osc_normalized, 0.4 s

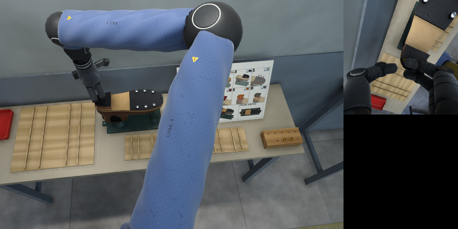R 777 -99 1024, 0 1 -100, -94 -34 0, 14, tips 0 -19 158, 15 18 161, -15 17 160. Base. Camera 197 -320 1898, 45 -7 -89, -12 -99 2

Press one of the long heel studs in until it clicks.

[0.019, 0.014, -0.074, 0.000, 0.000, 0.000, 0.81, 0.000, 0.000, 0.000, 0.000, 0.000, 0.000, 0.000, 0.000, 0.000, 0.000, 0.000, 0.000]
